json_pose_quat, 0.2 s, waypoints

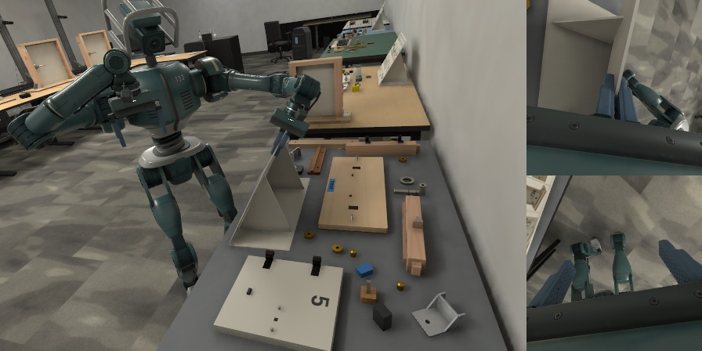R 382 -167 1093, 0 0 -100, 0 -100 0, 110. L 568 157 980, -12 -58 -80, -64 -57 51, 3. Base. Camera 1315 -302 1378, -77 42 -48, 54 83 -14
{"right": {"position": [0.382, -0.167, 1.093], "rotation": [0.001, -1.000, 0.000, 0.000], "gripper": 0.110}, "left": {"position": [0.568, 0.157, 0.980], "rotation": [0.308, 0.885, -0.347, 0.051], "gripper": 0.003}, "base": [0.000, 0.000, 0.000]}

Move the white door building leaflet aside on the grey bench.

{"right": {"position": [0.382, -0.166, 1.093]}, "left": {"position": [0.568, 0.157, 0.990], "rotation": [0.308, 0.885, -0.345, 0.047], "gripper": 0.001}}
